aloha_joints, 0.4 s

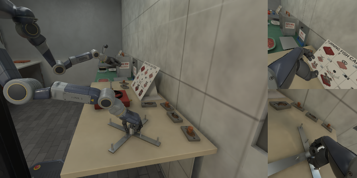R joints 16 38 -20 40 26 -41 -10, 656 -233 23, 0 14 -99, 100 2 0, 25, tips 14 26 124, 24 67 126, 5 66 125, -10 43 56, -22 42 51. L joints 45 33 -30 76 6 -43 79, 663 445 250, 77 -27 -57, -33 -95 0, 43, tips 15 -18 124, 24 -75 125, 6 -75 125, -10 -40 66, -21 -40 59. Torso joints 701. Base. Camera 554 -804 443, 18 93 -33, 98 -19 0
[0.794, 0.584, -0.522, 1.325, 0.102, -0.750, 1.375, 0.45, 0.015, -0.018, 0.124, 0.024, -0.075, 0.125, 0.006, -0.075, 0.125, -0.010, -0.040, 0.066, -0.021, -0.040, 0.059, 0.286, 0.671, -0.344, 0.703, 0.462, -0.718, -0.169, 0.27, 0.014, 0.026, 0.124, 0.024, 0.067, 0.126, 0.005, 0.066, 0.125, -0.010, 0.043, 0.056, -0.022, 0.042, 0.051, 0.701, 0.000, 0.000, 0.000]

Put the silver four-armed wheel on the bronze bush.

[0.799, 0.580, -0.522, 1.332, 0.106, -0.751, 1.370, 0.44, 0.015, -0.017, 0.124, 0.024, -0.076, 0.125, 0.006, -0.075, 0.125, -0.010, -0.040, 0.066, -0.021, -0.040, 0.059, 0.286, 0.645, -0.359, 0.878, 0.413, -0.858, -0.112, 0.11, 0.020, 0.062, 0.109, 0.021, 0.047, 0.119, 0.005, 0.050, 0.118, -0.010, 0.044, 0.056, -0.021, 0.042, 0.051, 0.701, 0.000, 0.000, 0.000]
